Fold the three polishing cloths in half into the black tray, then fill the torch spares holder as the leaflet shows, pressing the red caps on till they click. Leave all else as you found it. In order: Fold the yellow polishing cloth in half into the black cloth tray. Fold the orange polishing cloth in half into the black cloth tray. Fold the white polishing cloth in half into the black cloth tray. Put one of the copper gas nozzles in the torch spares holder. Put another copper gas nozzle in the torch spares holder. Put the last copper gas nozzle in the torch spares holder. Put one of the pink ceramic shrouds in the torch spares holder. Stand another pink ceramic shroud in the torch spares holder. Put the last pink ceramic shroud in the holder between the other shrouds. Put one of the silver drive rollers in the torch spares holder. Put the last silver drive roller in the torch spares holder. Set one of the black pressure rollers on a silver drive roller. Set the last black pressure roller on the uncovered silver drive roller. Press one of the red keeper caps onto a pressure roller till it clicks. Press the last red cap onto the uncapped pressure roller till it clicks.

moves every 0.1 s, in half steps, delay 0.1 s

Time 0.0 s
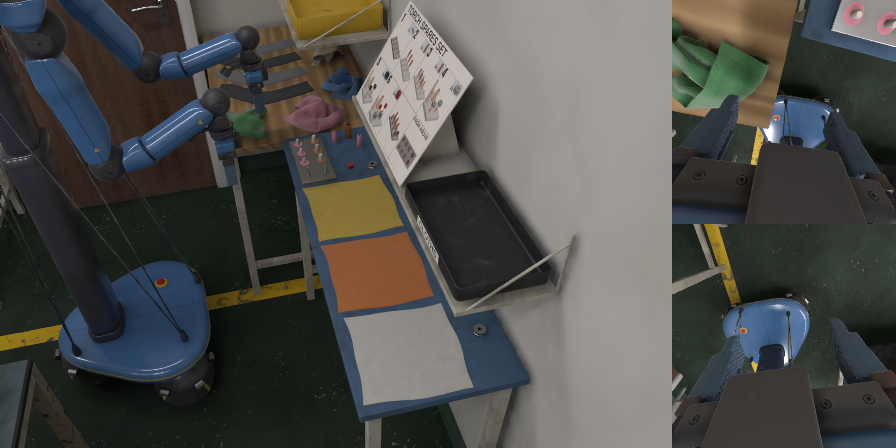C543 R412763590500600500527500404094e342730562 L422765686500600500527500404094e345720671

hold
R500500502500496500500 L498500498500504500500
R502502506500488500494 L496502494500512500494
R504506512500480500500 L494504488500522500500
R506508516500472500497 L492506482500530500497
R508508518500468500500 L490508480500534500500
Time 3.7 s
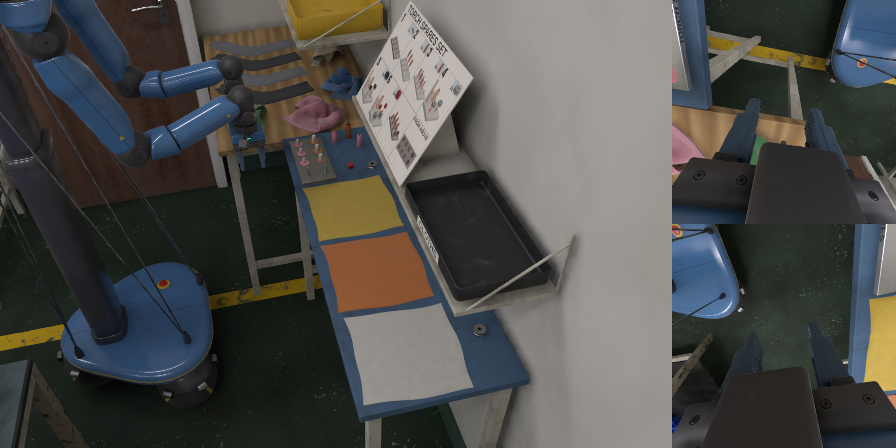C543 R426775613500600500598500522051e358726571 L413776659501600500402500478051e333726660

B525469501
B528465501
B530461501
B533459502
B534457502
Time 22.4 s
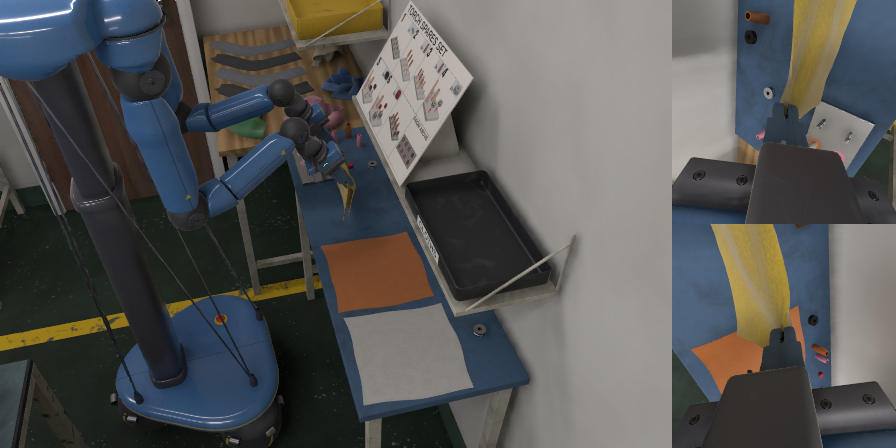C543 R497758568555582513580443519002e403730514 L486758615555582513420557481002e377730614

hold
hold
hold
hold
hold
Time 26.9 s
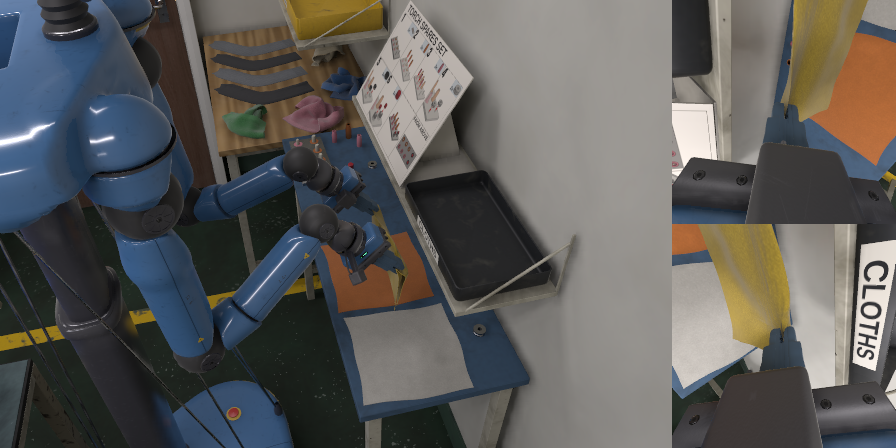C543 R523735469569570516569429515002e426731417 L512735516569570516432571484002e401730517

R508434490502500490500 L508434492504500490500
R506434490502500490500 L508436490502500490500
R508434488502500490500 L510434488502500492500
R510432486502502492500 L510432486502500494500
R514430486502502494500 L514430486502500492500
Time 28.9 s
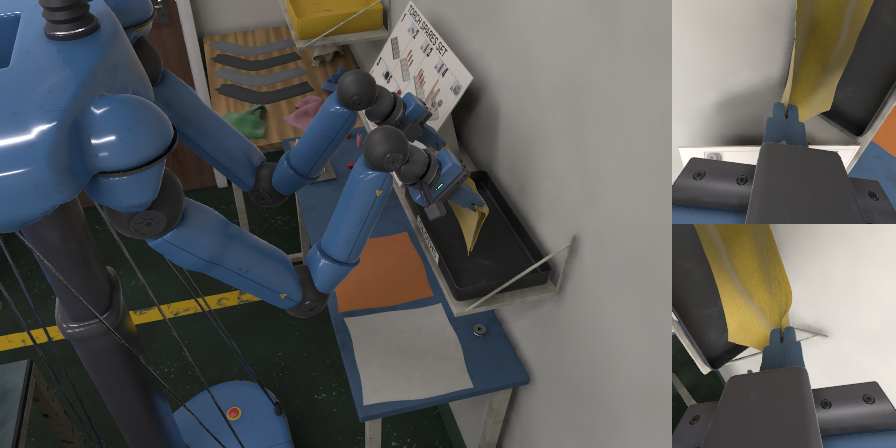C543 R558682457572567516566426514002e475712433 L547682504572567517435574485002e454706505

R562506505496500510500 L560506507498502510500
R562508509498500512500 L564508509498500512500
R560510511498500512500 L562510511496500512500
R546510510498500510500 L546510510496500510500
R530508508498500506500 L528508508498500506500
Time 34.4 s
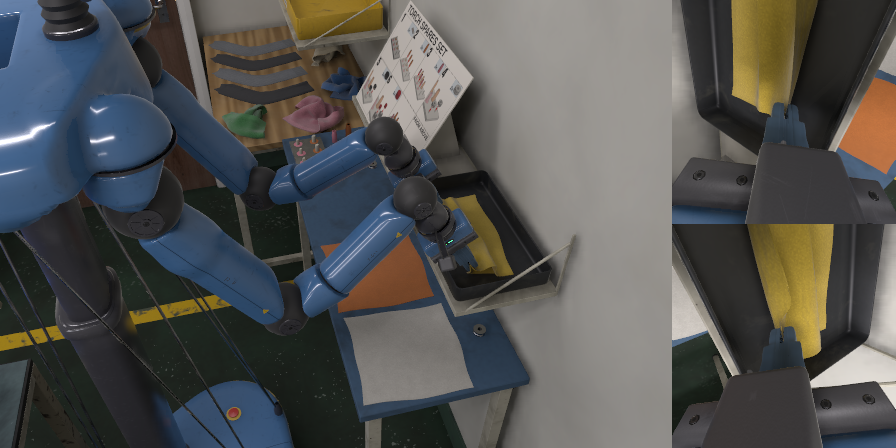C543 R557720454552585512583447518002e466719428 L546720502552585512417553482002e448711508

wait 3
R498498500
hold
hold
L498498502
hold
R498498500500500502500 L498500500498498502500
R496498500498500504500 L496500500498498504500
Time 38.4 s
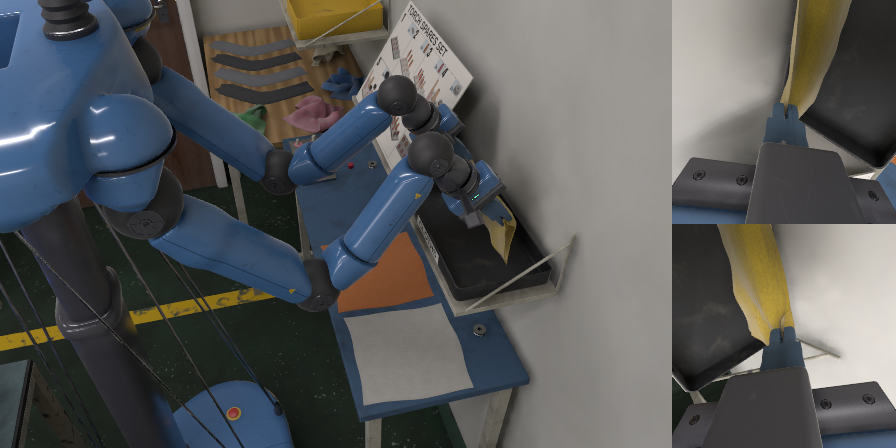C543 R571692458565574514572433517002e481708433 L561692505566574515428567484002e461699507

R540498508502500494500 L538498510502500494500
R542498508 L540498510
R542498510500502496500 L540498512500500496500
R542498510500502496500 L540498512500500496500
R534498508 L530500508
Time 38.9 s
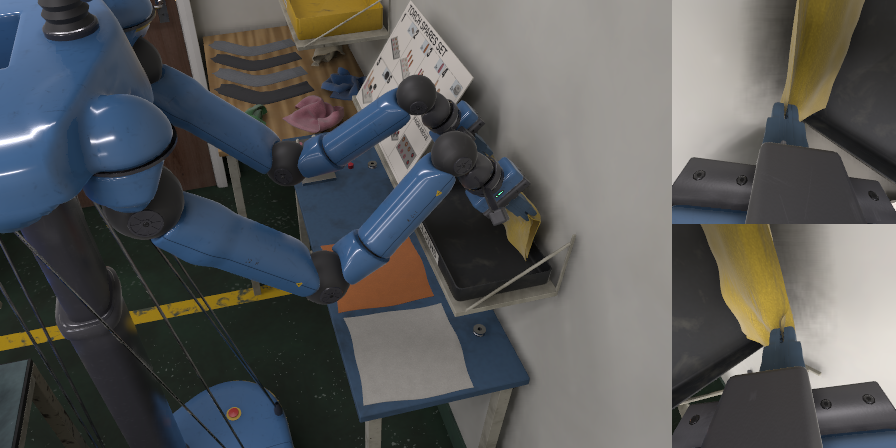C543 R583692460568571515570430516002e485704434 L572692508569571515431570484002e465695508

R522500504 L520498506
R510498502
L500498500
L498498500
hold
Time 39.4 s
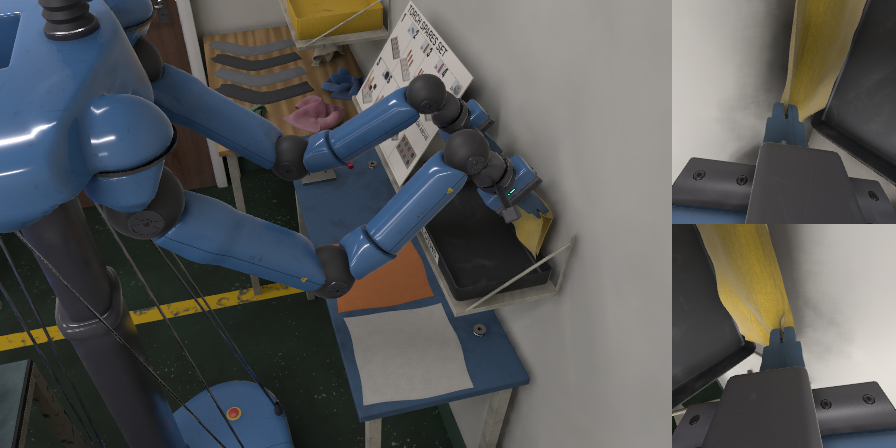C543 R587692461569571515569430515002e488701434 L576692509569571515431571484002e467691509

hold
hold
hold
hold
hold
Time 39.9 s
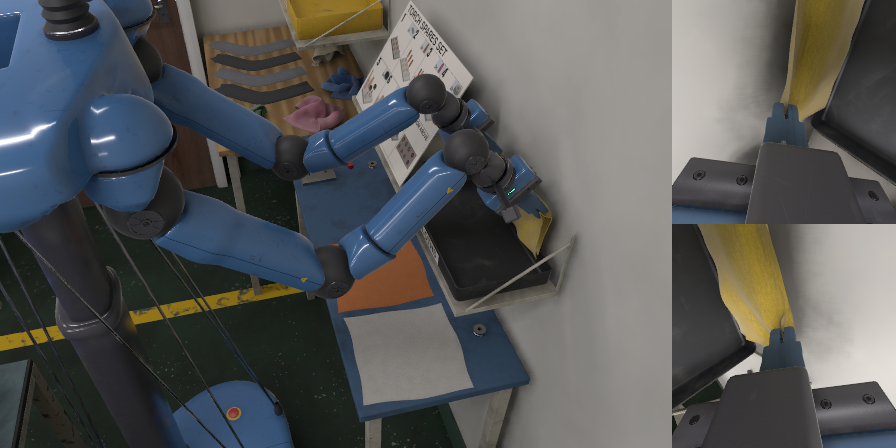C543 R587692461569571515569430516002e488701434 L576692509569571515431571484002e467691509

hold
hold
hold
hold
hold
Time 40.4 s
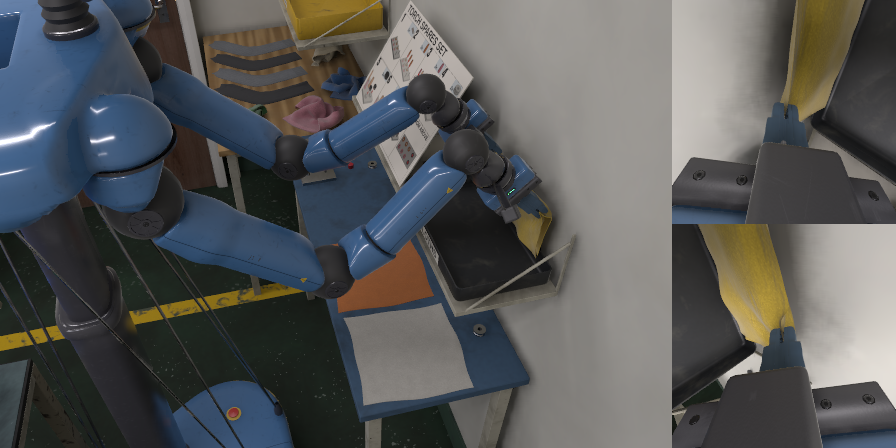C543 R587692461569571515569430516002e488701434 L576692509569571515431571484002e467691509

R498506498500498500500 L498506500
R498514498500498502500 L498512500500500502500
R496520496500500506500 L496516500500500506500
R492520496500500506500 L494520500500500506500
R484518496498500506500 L486520498498500506500
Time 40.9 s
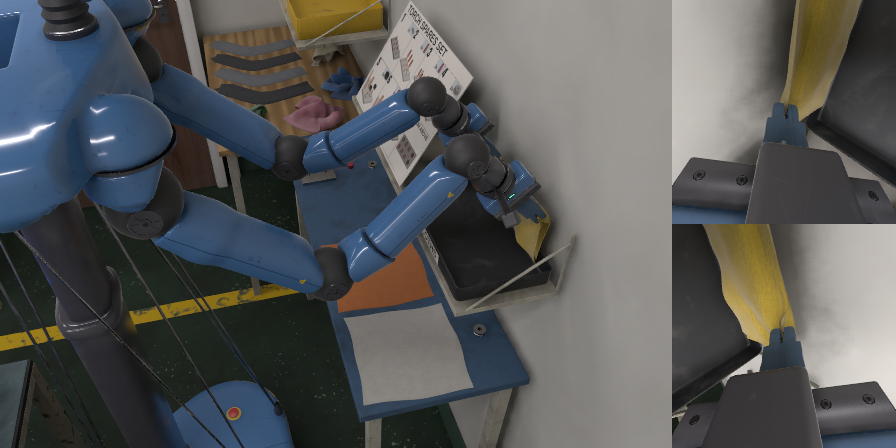C543 R586695461567573515571432516002e487702434 L575695509567573515429569484002e467692509

R476516494498500504500 L478518496498500506500
R474514494498500504500 L474514496
R474514492498500504500 L474514496500500504500
R476514494500500504500 L476514496500498504500
R476516494500500504500 L478516494500498504500
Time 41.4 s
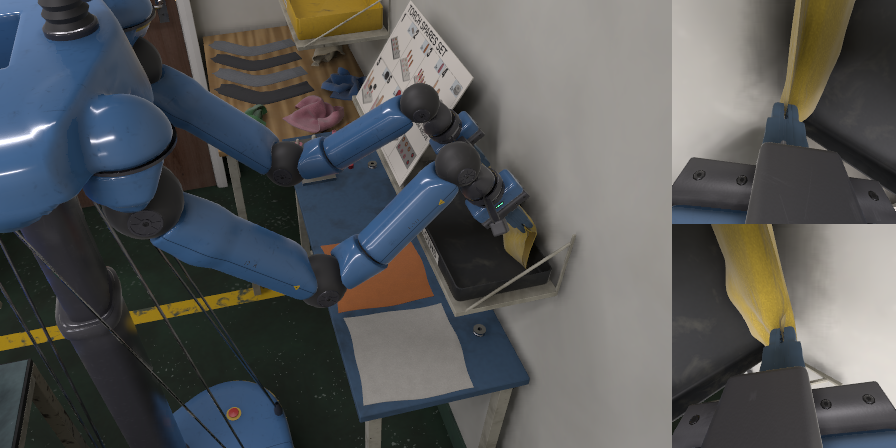C543 R580700459563576515574435517002e484705433 L570700508564576514426565484002e464695509

R478518492498502504500 L478516494500500504500
R478516494 L478518496500500504500
R476516494498500504500 L478516496500500504500
R476516494 L478516496498500504500
R478516494500500504500 L478516496498500504500
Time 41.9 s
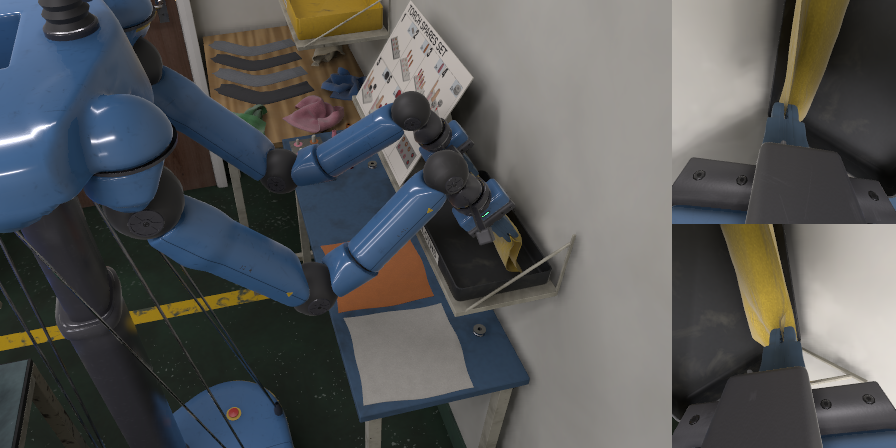C543 R574704458561578514576438517002e480709432 L564704507561578514424562483002e461700508

R478516494 L478516496
R478516492498500504500 L478516494500500502500
R476518492 L478516494500500504500
R478516494498500502500 L478518496
R478518494500500504500 L478518496500500504500
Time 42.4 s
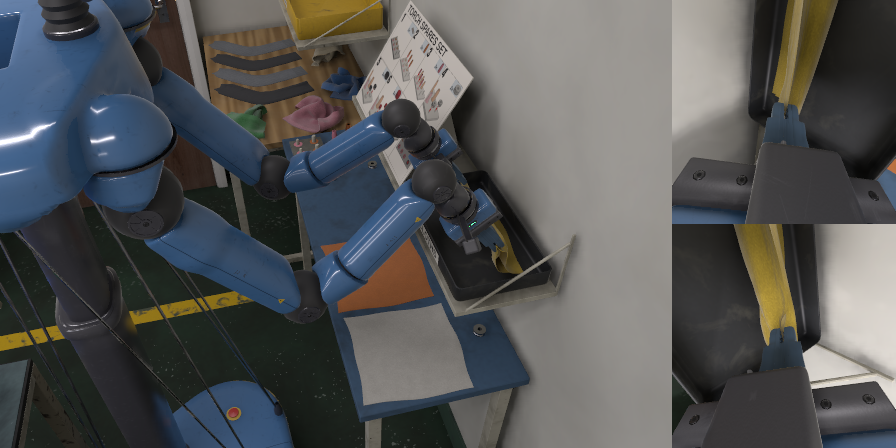C543 R568709456558580514578440518002e475713430 L558709505559580513422560482002e457704508

R478516494500502504500 L478516496
R476518494498502504500 L478516496500500504500
R476516494498500504500 L478516496500500504500
R478516494498500504500 L478516496498500504500
R478518494498500504500 L478518496498498506500
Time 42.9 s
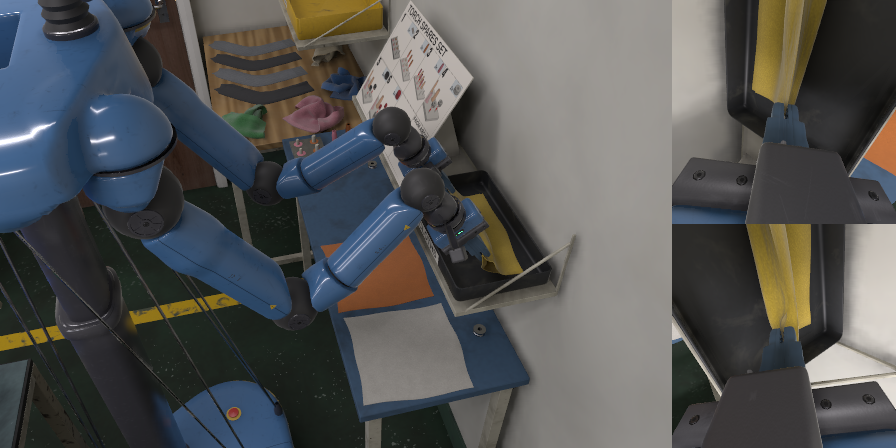C543 R561714455556582513580443518002e470716429 L552714504556582512420558482002e452708508

R478516494498500506500 L478516496500498506500
R476516492498500506500 L476516494500500506500
R476516492498500506500 L476516494498500506500
R482512496 L482512496498500506500
R488508498498500504500 L488508498
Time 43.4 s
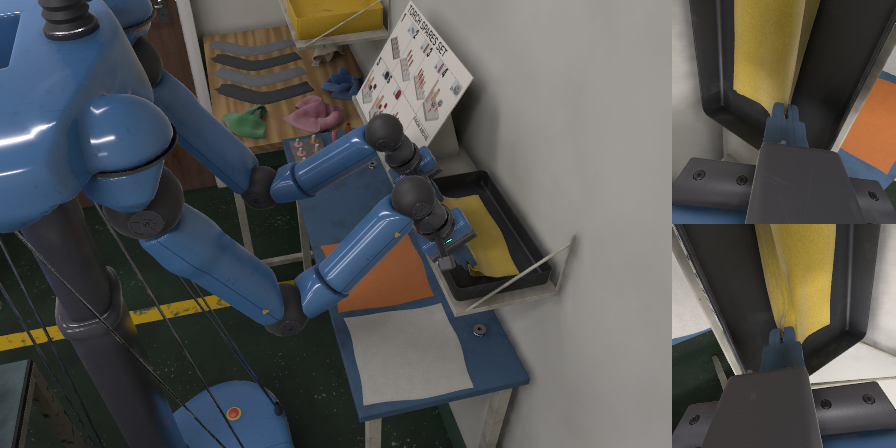C543 R555719454552585512583447519002e466719428 L546719502552585511417553481002e449711508

hold
hold
hold
R500500498500502500514 L500500500500500500514
hold
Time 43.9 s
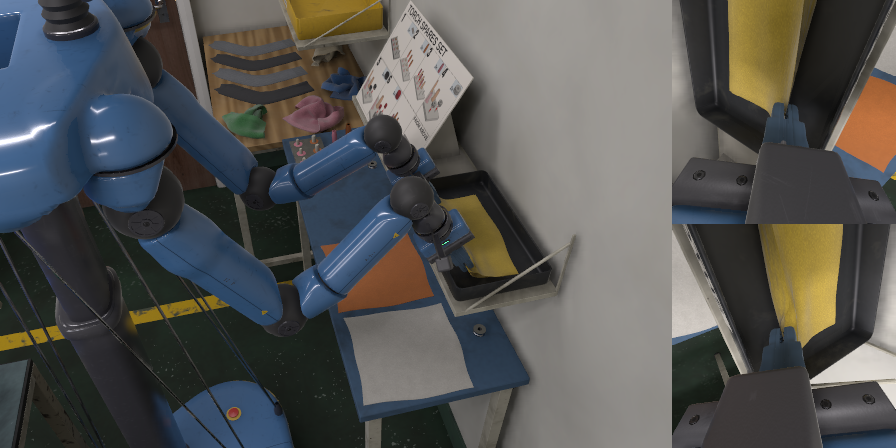C543 R554719454550586512583448519002e465719428 L545719502551585511417552481002e448711508

R500500498500500500500
hold
hold
hold
R498496502 L498496500
R496490500 L494490500
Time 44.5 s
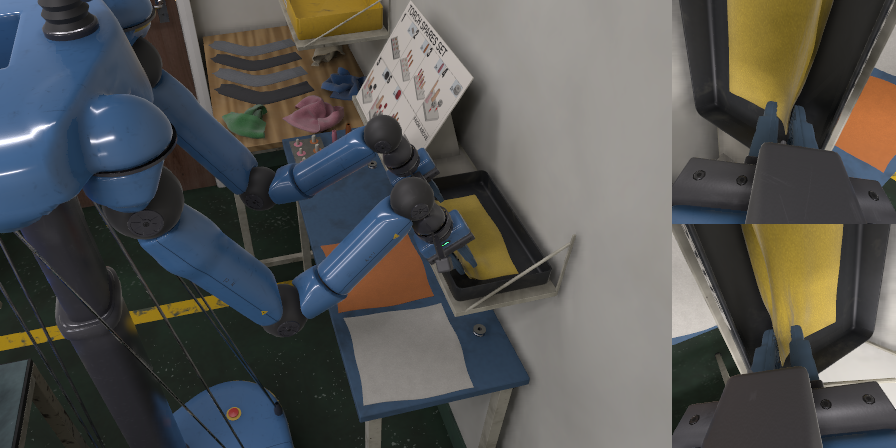C543 R554720453550586512584448519016e465719428 L545719502551585511417552481016e448711508

R492482498500500498500 L490484498
R488476498 L486478496502500498500
R486472496500502496500 L484472494502500496500
R486472496502502494500 L482472494502500496500
R484472496502500492503 L482472496502500494503
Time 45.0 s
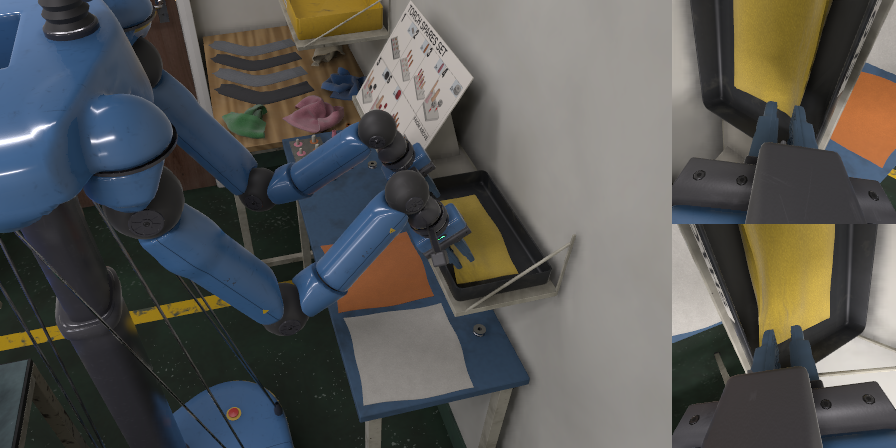C543 R552715453552585511583447518016e466719428 L542715502552584512418554482016e448712507

R482472496502500490500 L482472496502500490500
R480474496502500490506 L480474496502500488506
R480476496502500490500 L478478496502500490500
R478480496504500490509 L476478494502500490505
R478480496504500488500 L476480494502500490500
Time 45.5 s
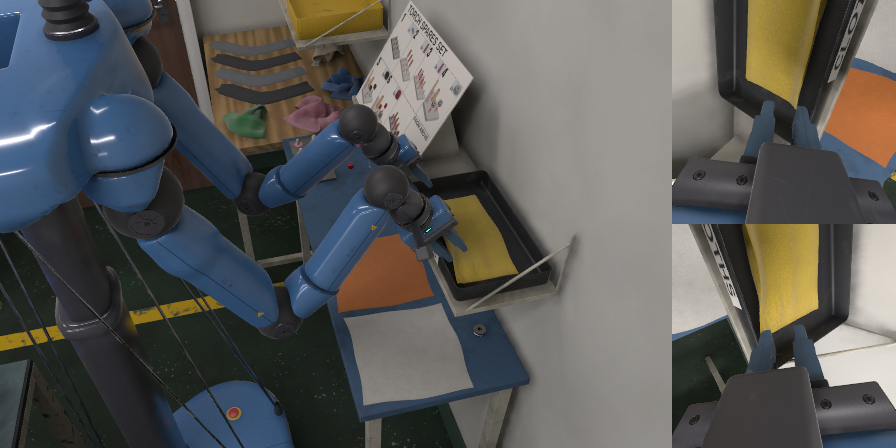C543 R547707452559579513578439517022e462721428 L537708501559579513422561483022e444714506

R476482494502500488506 L474482494504500488506
R472484494502500488500 L474484494504500488500
R474486494502500490503 L476488494502500490500
R482490494502500492500 L480490494502500492500
R490496496 L488494496
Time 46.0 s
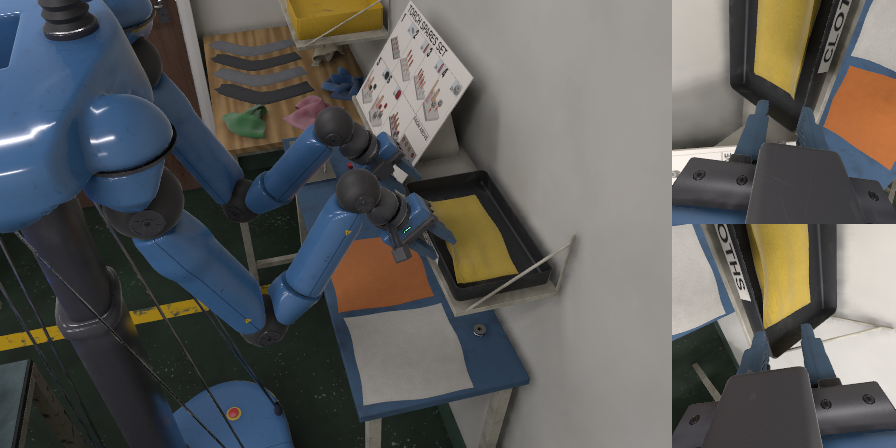C543 R541703450568572515571431515036e455724426 L530703499567572515429569484033e437718506

hold
R500500500 L502502500500500500503
hold
hold
L498498500
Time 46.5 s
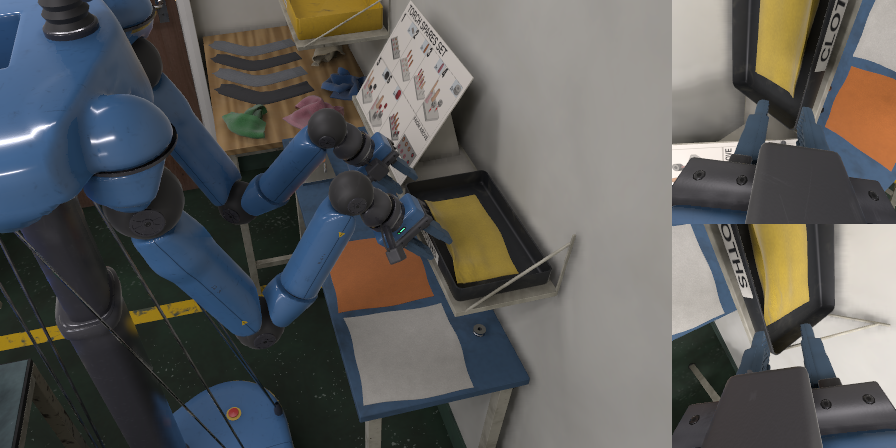C543 R539702450569571515569430515036e454725425 L529702499569571515431571485033e436719505

hold
hold
hold
R490506506500500496503 L488508506500500498503
R476514516502498494509 L476516514502500494509
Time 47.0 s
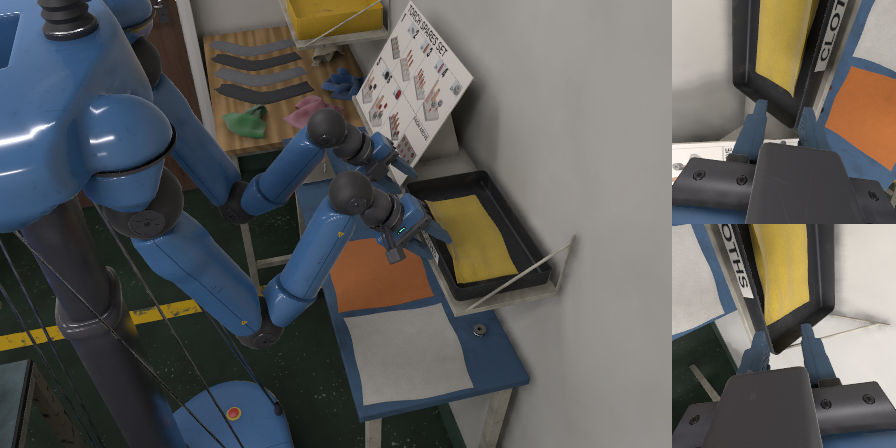C543 R539702450569571515569430515036e454725425 L528702498569571515431571485036e436719505

R460524526502498492500 L460524522502498490500
R450530531502500490513 L450530527502498490504
R450534535502500492500 L452534531502500492500
R456538534502500494500 L458538532502500494500
R468542536 L470544534
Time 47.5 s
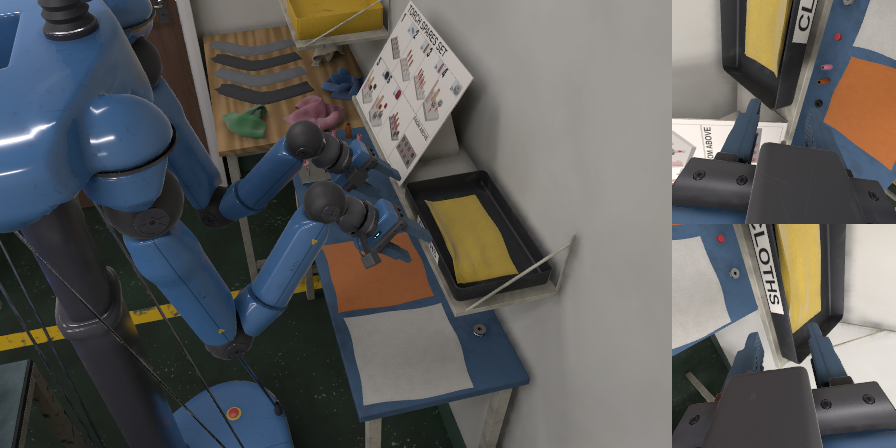C543 R529709457574566516564424514049e437729422 L518709505574566517436576485049e420726511

R476546538 L478546534
R480550540500500502500 L482548538500500502500
R480550540500500504500 L482552538498502504500
R478552540498500508500 L480554540498502508500
R478554540498500510500 L478554540498500510500
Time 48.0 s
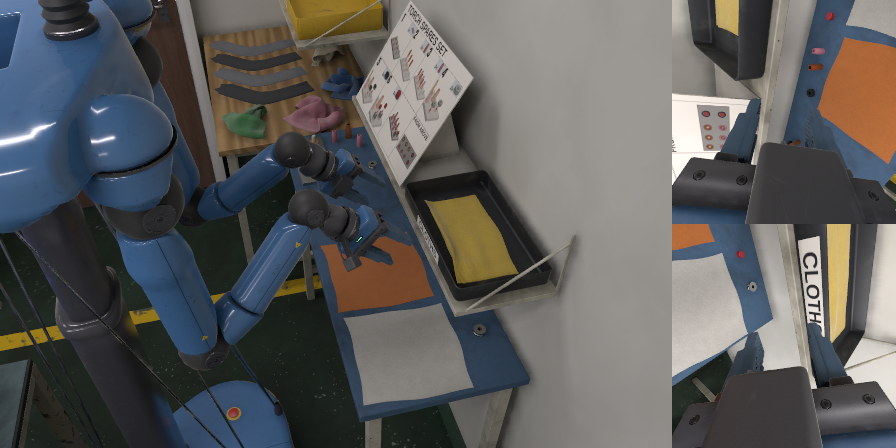C543 R522722467574565516564424514049e427730418 L512723515574566516436575486049e404730516

R478556540498500510500 L480556540498500510500
R480558538498500512500 L482558540498500512500
R482560538498500514500 L484558538498500512500
R484560536498500514500 L484558538496502514500
R484558536496500514500 L484560536496502514500
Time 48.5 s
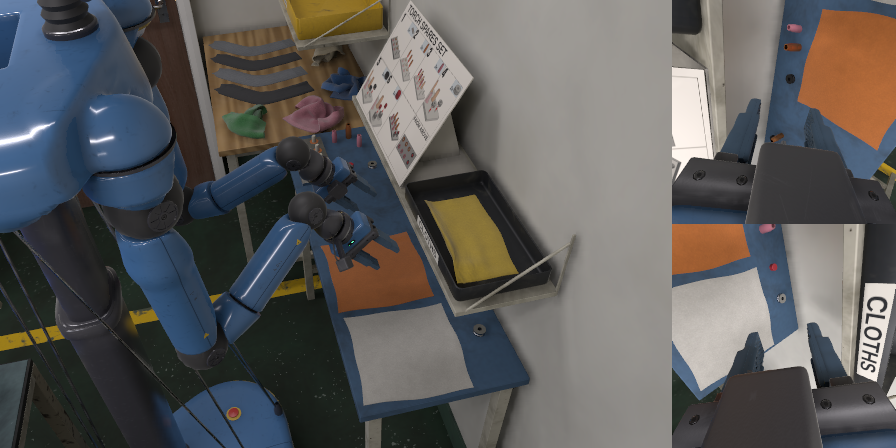C543 R516738478567573514572432515049e427730419 L507738526567573515428568485049e396731518

R484558536496500516500 L484560536498500514500
R486560534496500516500 L486560534498500516500
R488560534498500516500 L488560534496500516500
R490562534498500518500 L492560534496500518500
R496562536496500520500 L494562536496500518500
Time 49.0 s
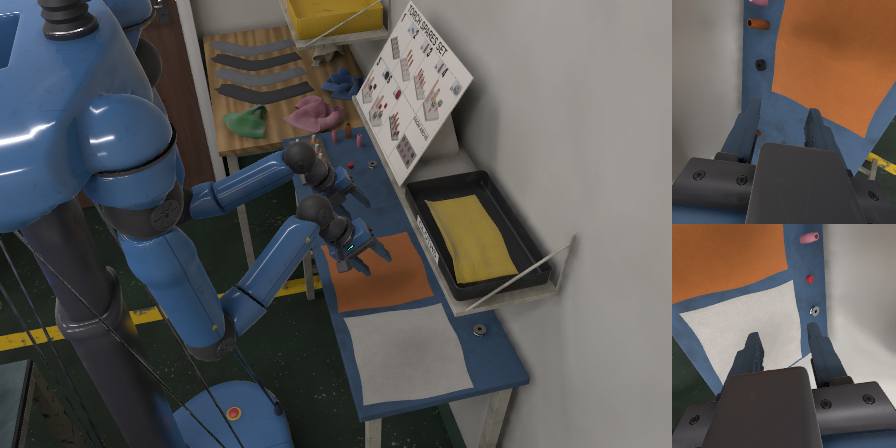C543 R513755488556582512581443517049e430730423 L503755536555582511419557483049e395731519

R500564536494500520500 L498562536496500520500
R502562536496500522500 L500564536496500524500
R502562532496500524500 L504562532494500524500
R506562528496500524500 L506562528494500524500
R508560522496498524500 L508560522496498524500
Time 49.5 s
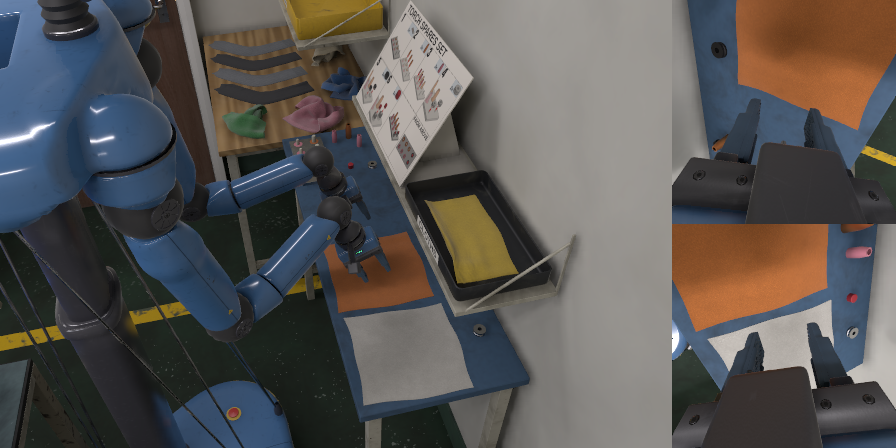C543 R513773498538592508590462519049e439727433 L503773545537592507409538481049e404730521

R508558516494498524500 L510558516496500524500
R510558514494500526500 L510556514496500526500
R514558512496500526500 L512556512494500526500
R516558510496500524500 L516558510494500524500
R514556506494500524500 L516556508496500522500
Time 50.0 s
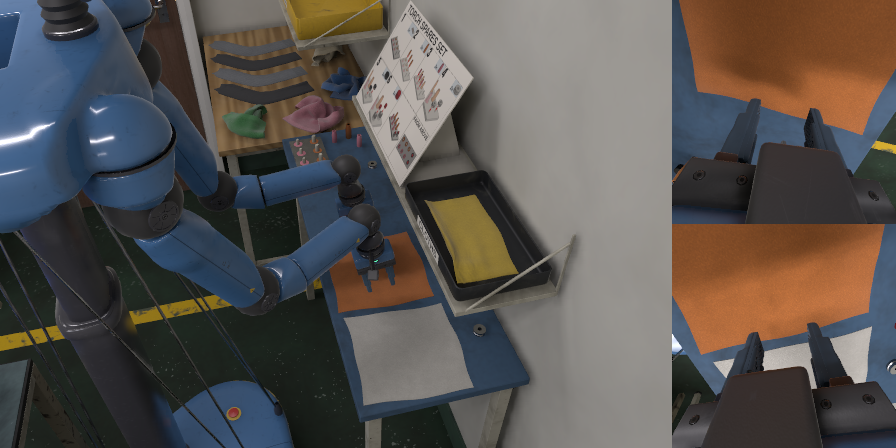C543 R516790503515599503597485520049e452721444 L506790550514599503403514480049e421726526

R510544504496500518500 L510544504496500518500
R506530502498500510500 L504528502498500512500
R500514498 L500514500
R496502498500500502500 L498502498
R496498498
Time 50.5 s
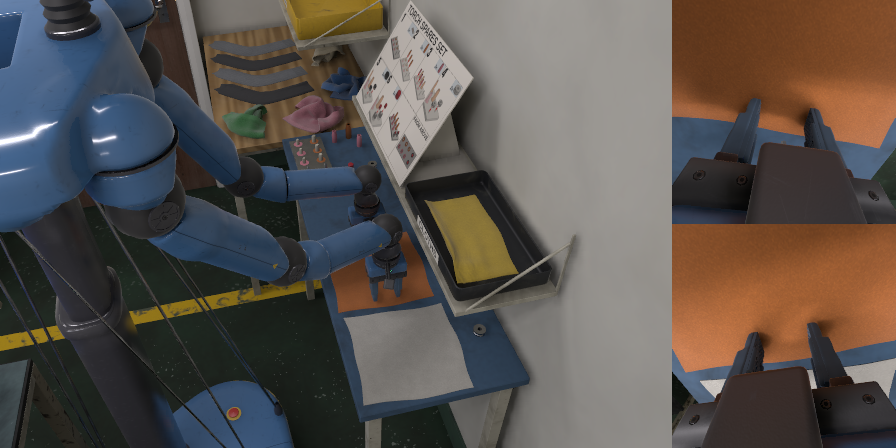C543 R519800504501600500598499520049e463712452 L509800551500600500402500480049e434720530

hold
hold
R500504500 L500504500
R500508500 L500506500
R500508500 L500506500
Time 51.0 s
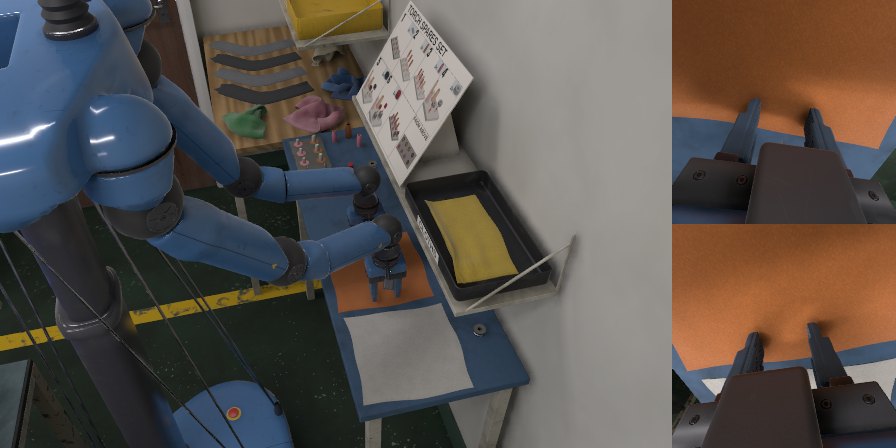C543 R518800504500600500598500520049e464712452 L508800551500600501402500480049e434720530

R500508500 L500506500
hold
hold
hold
hold
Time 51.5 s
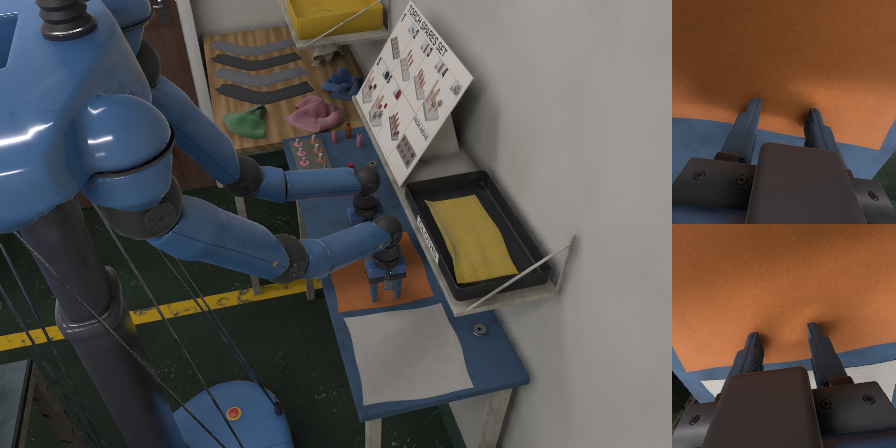C543 R518801504500600500598500520049e465711453 L508801551500600501402500480049e435720530

R500506500
R500506500500500498493 L500506500498500500492
hold
hold
R500508502502500500500
R502508502502500500492 L500506500500500500492
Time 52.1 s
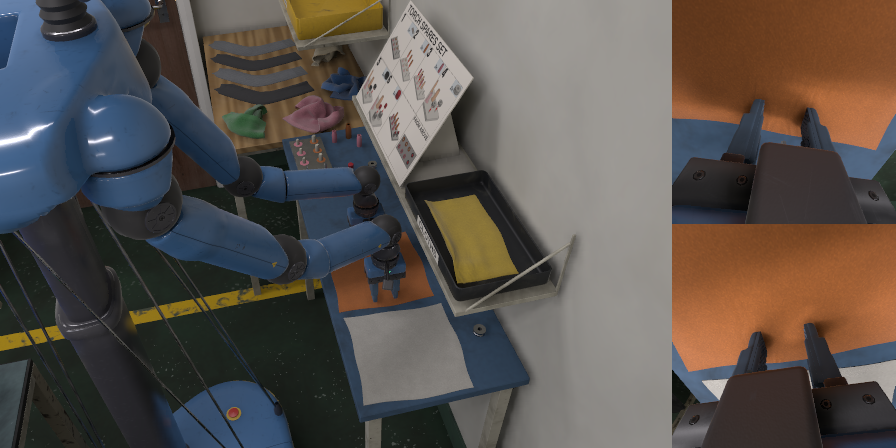C543 R518801504500600500598500520043e464711453 L508801551500600500402500480042e435720530

hold
hold
R502506500
R502506500500500498492 L502506500500500500492
hold
